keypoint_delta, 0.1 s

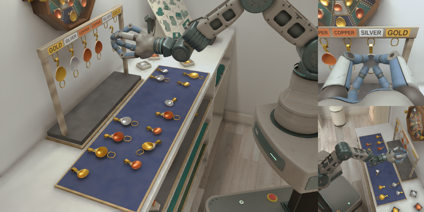R -167 392 1008, -93 0 37, 26 71 66, 24, tips 0 -22 156, 23 0 155, 0 21 155, -21 0 155. Base. Camera 631, -1 57 82, 100 2 0

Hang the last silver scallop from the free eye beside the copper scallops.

R495495503500503501497497495t500502499i497500499m500498499r504500498 B500500500
